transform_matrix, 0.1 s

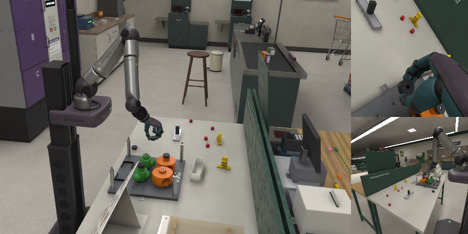R 425 -26 142, 1 0 -100, 84 55 1, 25, tips 15 25 124, 24 65 125, 6 65 125, -10 43 56, -22 42 51. Base. Camera 724 -1582 964, -11 91 -40, 99 13 4
matrix: -0.545 0.838 0.007 0.425 0.838 0.545 0.000 -0.026 -0.004 0.006 -1.000 0.142; gripper: 0.025; thumb: 0.015 0.025 0.124; index: 0.024 0.065 0.125; middle: 0.006 0.065 0.125; ring: -0.010 0.043 0.056; little: -0.022 0.042 0.051
base: 0.000 0.000 0.000

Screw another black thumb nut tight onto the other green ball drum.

matrix: -0.707 0.707 0.000 0.415 0.707 0.707 -0.005 -0.095 -0.003 -0.004 -1.000 0.149; gripper: 0.010; thumb: 0.017 0.045 0.119; index: 0.022 0.055 0.122; middle: 0.006 0.057 0.122; little: -0.021 0.041 0.052
base: 0.000 0.000 -0.001
